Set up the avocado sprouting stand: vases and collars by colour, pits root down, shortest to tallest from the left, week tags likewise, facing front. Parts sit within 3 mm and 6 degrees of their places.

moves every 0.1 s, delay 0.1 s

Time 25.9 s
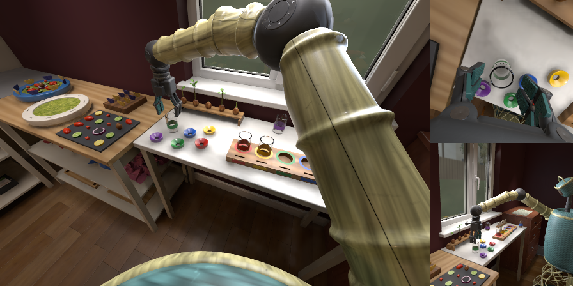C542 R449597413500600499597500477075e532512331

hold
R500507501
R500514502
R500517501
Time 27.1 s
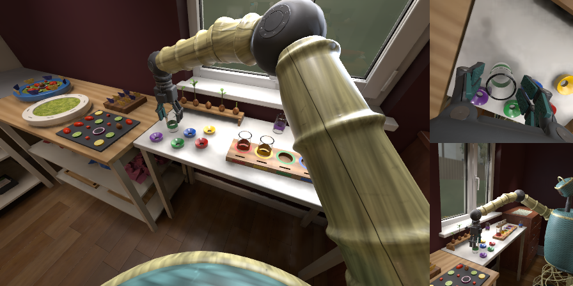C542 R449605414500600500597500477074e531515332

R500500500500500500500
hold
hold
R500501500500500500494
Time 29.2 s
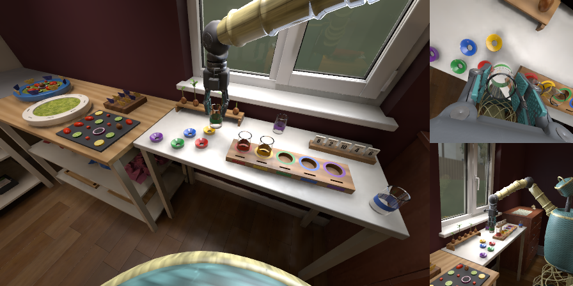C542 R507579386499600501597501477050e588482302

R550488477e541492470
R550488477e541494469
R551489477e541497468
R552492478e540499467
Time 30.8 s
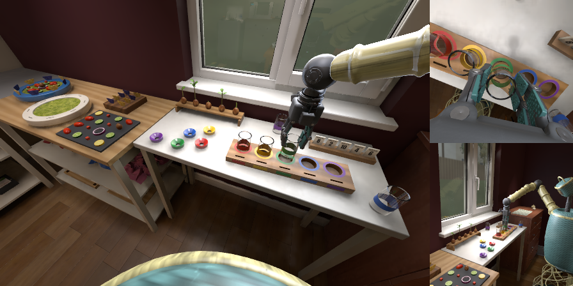C542 R569595360500600500597500477050e636490272

R499499500
hold
hold
R499499500
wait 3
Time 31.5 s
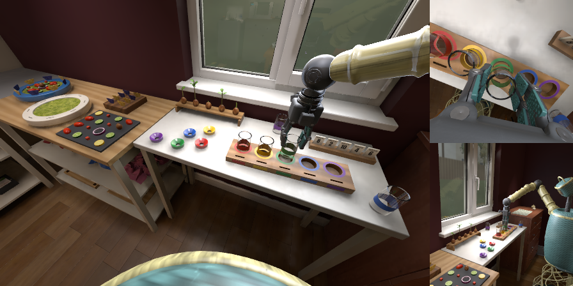C542 R569595360500600500597500477050e635489272

R499500500
R499503500
R499505500
R499505500
R500505500
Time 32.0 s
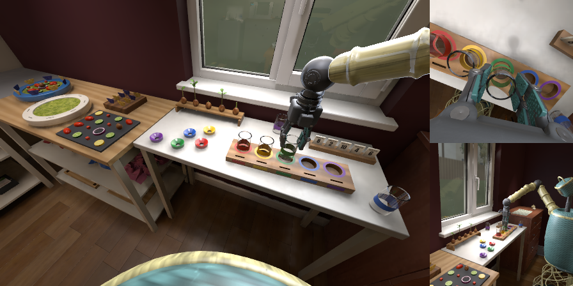C542 R569597360500600500597500477050e635490273

R500505499
R500505499
R500505500
R499505500
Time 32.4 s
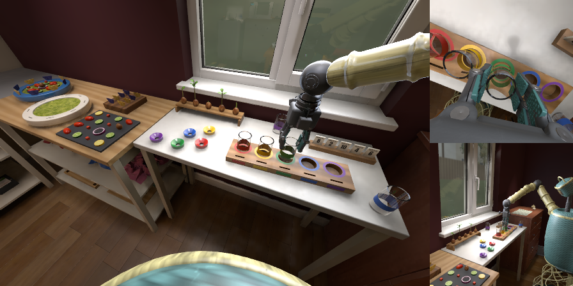C542 R569599360500600500597500477050e635490274

R499505500
R500505500
R500505500
R499505500e502504503
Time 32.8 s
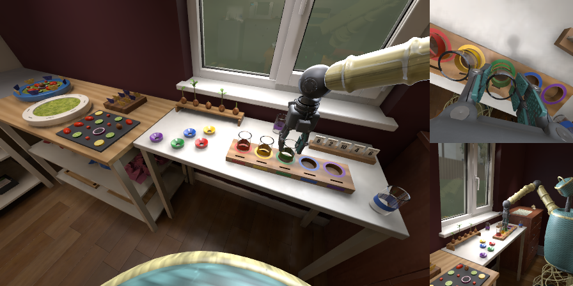C542 R569601360500600500597500477050e635490275

R499505500
R500505500
R500499500
hold
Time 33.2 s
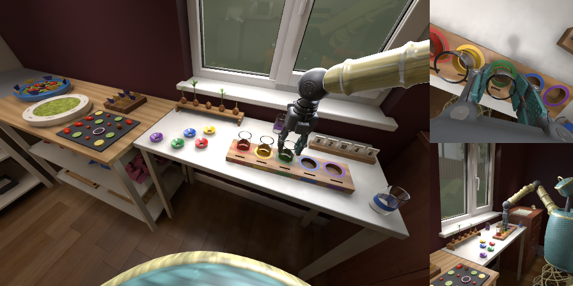C542 R569603360500600500597500477050e635492276

hold
hold
hold
hold
R499500500500500500518
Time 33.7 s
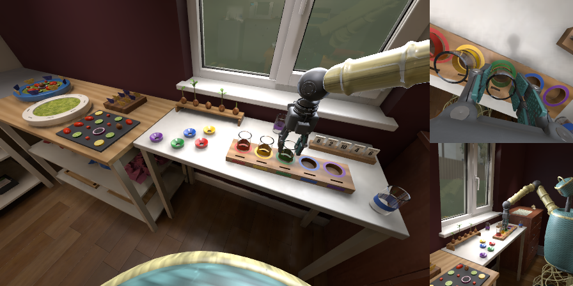C542 R569603360500600500597500477050e635491276

hold
hold
hold
R500498500
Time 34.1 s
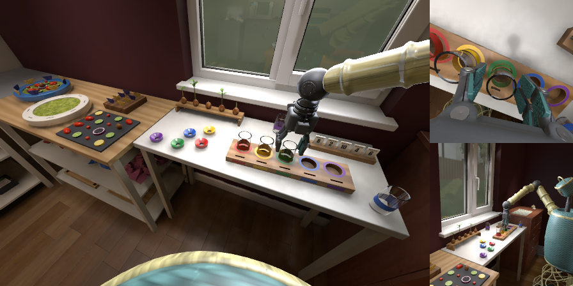C542 R568603360500600500597500477068e635491276

R500490500
R501480499
R504472494e506494482
R510471488e511496475
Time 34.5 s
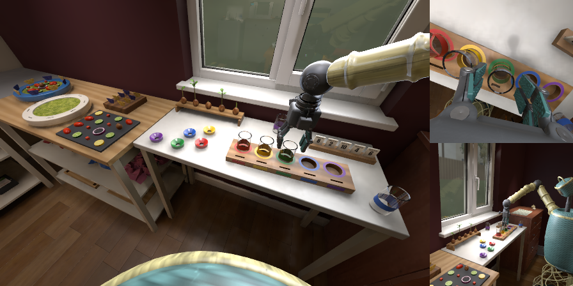C542 R569596359500600500597500477068e636489271

R522478479e519500466
R532487472500500500507e526505459
R539494468e530511456
R543499466e532517454
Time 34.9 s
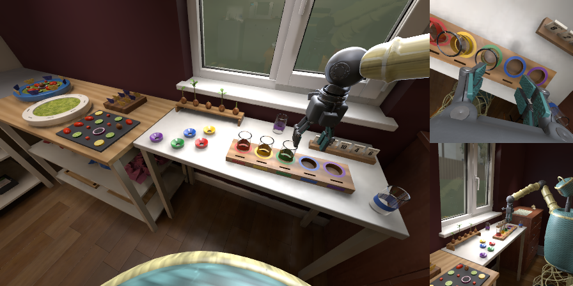C542 R580589350499600501597501477074e643490259

R544502466e532521453
R544503466499500499500e531525452
R544503466e529529451
R545503466e528533450
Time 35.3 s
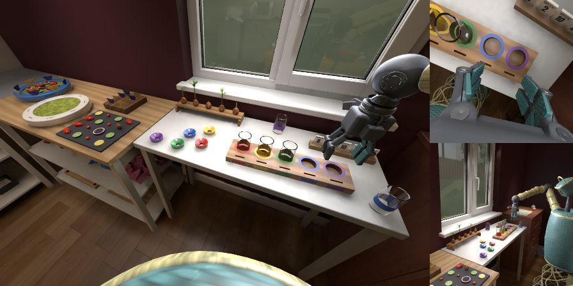C542 R601590333499600501597501477075e661503232

R545503466e527537450
R543504466e525543452
R536506472e525551462
R529508478e526562474
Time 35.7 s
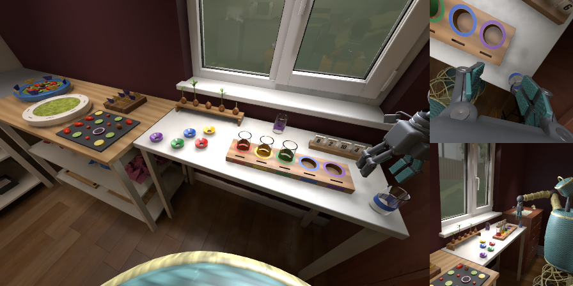C542 R618591320499600501597501477075e670517215

R525509481e524568481
R519512485e517559489
R513513490e511544493
R506509495e505524498
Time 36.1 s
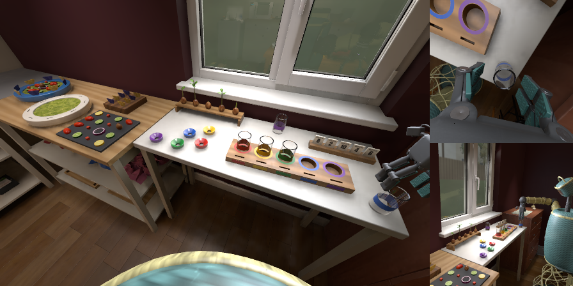C542 R627596313499600501597501477075e679545205

hold
hold
hold
R500507501e501506503
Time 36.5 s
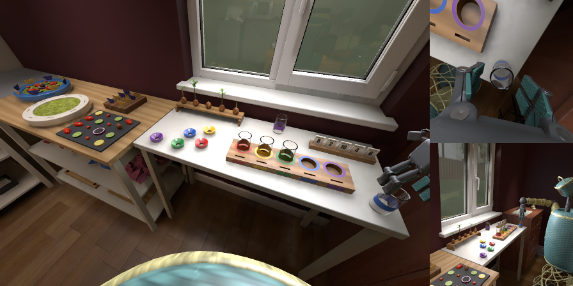C542 R628597312500600500597500477075e681551204

R500513501e503515503
R500517501e504518501
R499517500e503517502
R499512500e502512501
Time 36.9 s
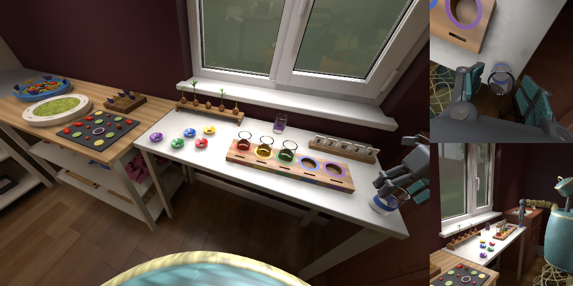C542 R628603312500600500597500477075e682556205

R499506500e501508501
R500502500500500500500
hold
hold
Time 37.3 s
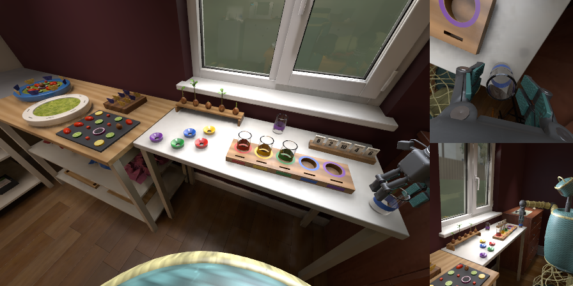C542 R628606312500600500597500477075e683560206

R499499500500500500471
hold
hold
hold
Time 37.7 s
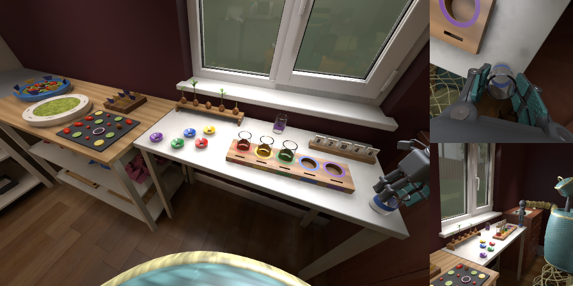C542 R628605312500600500597500477050e683560206

hold
hold
R498491501500500500494
R494481505e499487507
R485475514500502500500
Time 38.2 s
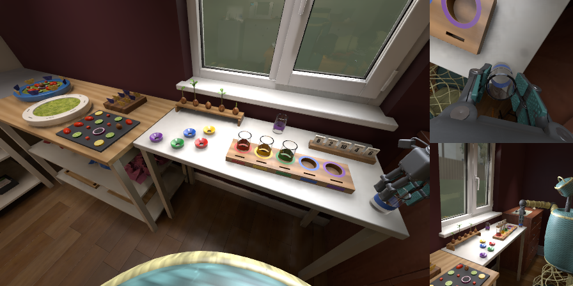C542 R628603313500600500597500477050e682559206

R475474524500503500500
R467477532500504500500
R462483536500504500500
R461489538500505500500e480450549
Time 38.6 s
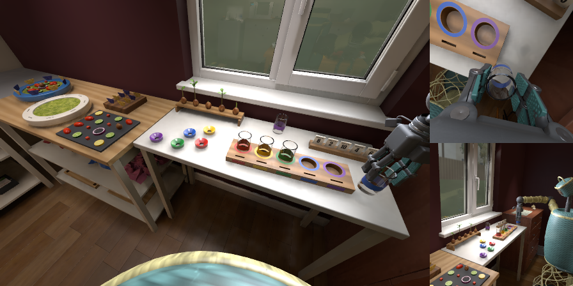C542 R617593324500600500596500472050e679539218

R461493539501505500500e479459549
R461497539501505501500e477463549
R461499538501505501500e475468549
R464504535501505500500e476476546
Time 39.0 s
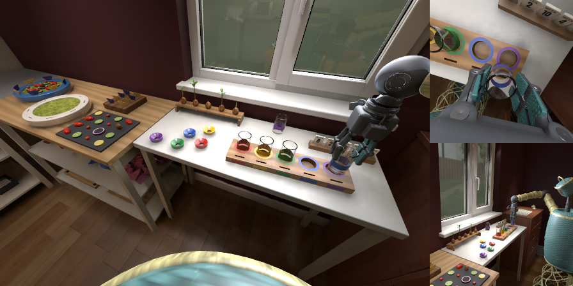C542 R598591343500600499593500464050e666516246

R470509531501504500500
R480514521
R489516511501501501500
R496510503
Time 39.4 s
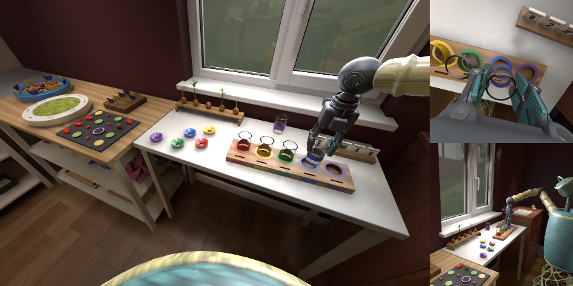C542 R589595352501600500592499461050e660511258

hold
hold
hold
R500500500
R500502501
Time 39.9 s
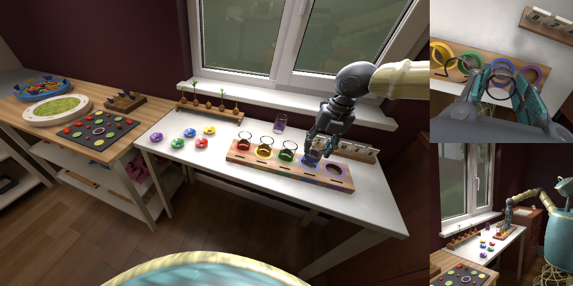C542 R588597352500600500592500461050e659511260

R500504501
R500505501
R500505500
R500505500
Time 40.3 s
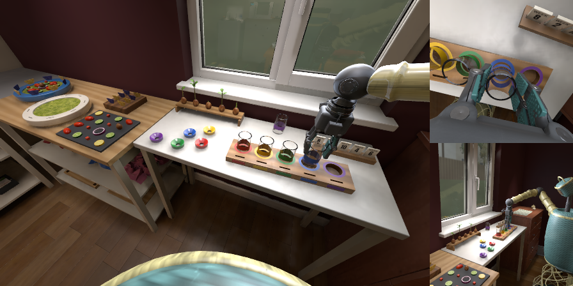C542 R588599353500600500592500461050e659511260

R500500500
hold
hold
R499498500
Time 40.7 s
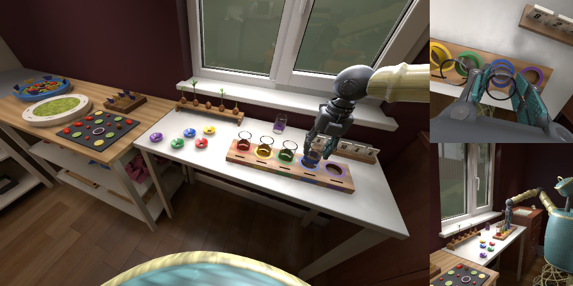C542 R588599352500600500592500461050e659511260

hold
hold
hold
R500497500
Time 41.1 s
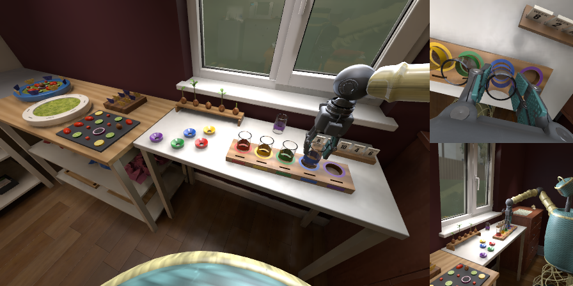C542 R588599353500600500592500461050e659511260

R500495500
R499496500
hold
hold
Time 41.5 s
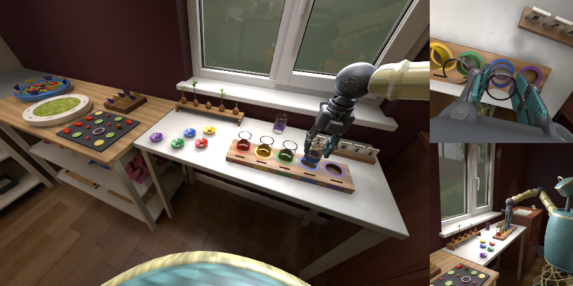C542 R589598353500600500592500461050e659511260

hold
R500499499
R500500499
R499501499501500501500
R499503500
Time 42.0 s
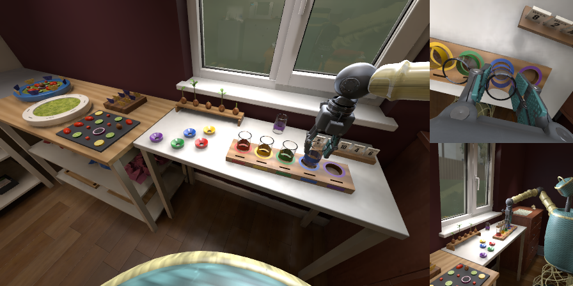C542 R588598352499600501592501461050e660511259

R500504500
R500505500
R499505500
R499505500
